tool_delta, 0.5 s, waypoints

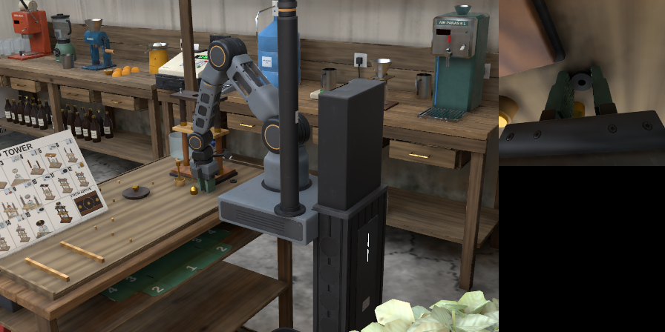R -180 807 1995, 6 100 7, 74 0 -68, 25. Base. Camera 833, -1 34 94, 100 4 0

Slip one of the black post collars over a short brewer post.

R505505448500500499495 B500500500
